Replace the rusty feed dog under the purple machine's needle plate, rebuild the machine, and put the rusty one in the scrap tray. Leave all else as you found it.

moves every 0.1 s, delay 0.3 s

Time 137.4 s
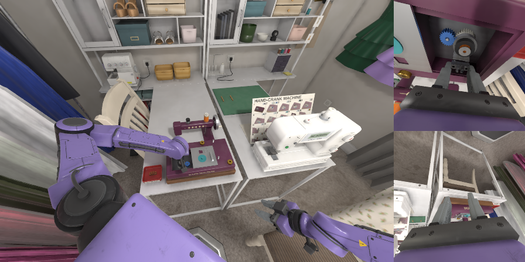C548 R566652283461581544426500433040e620542217 L478661352493590544401500485039e403581321

L500502500499500500500
hold
hold
hold
L500502499500500500510
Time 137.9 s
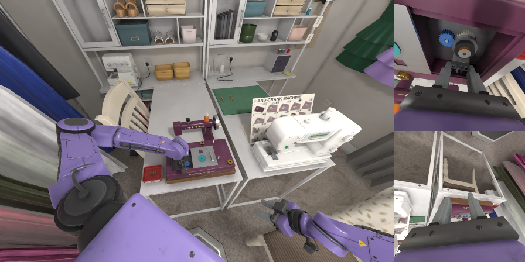C548 R566652283460581544426500433040e620543217 L478661352493589544401500485039e404581321

L500502499500500500509
hold
L500500500
L500494500
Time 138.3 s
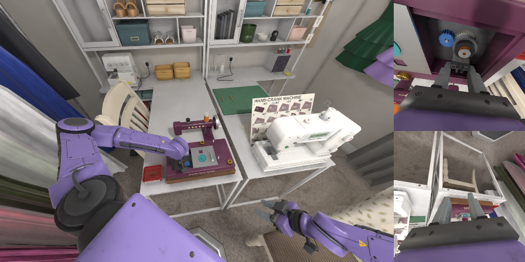C548 R566652283460581544426500433040e620542217 L478662352493590544401500485049e404581321

L500485500
L502475499499500500500
L504468497498500500500
L516470488493500499491
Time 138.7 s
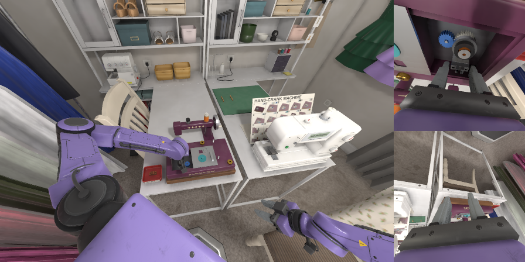C548 R566652283460581544426500433040e620542217 L478661352493590544401500485048e404581321

L534478474486500498500
L552486462479500497486e538497530
L561492455475500497500e547499534
L560493455475499496495
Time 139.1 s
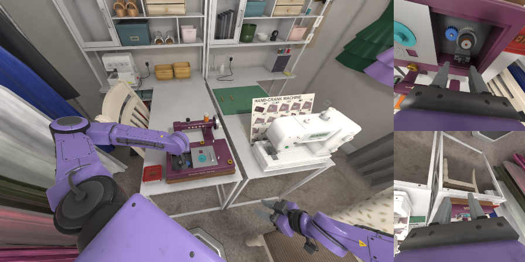C548 R566652283461581544426500433040e620542217 L480652350494591540401500485039e403579320

L554494459478499496500
L542495467482500497500
L530497476487500498500
L519498485492500498500
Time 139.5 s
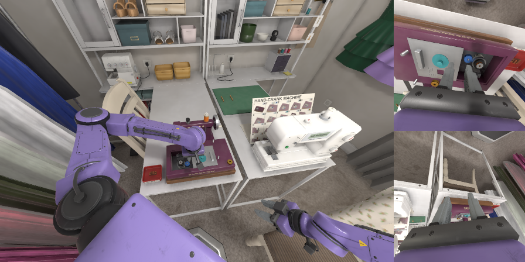C548 R566652283460581544426500433040e619542217 L499649336497599515401500484027e416578330

hold
L504499497498500499497
L500500499499500500497
L500500500500500500497
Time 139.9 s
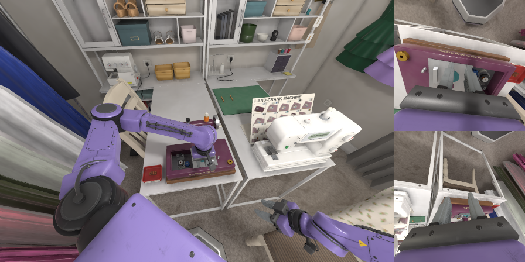C548 R566652283460581544426500433040e619542217 L509648329499600501401500484027e426577335

hold
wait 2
B501500500
B510500500
B525500500
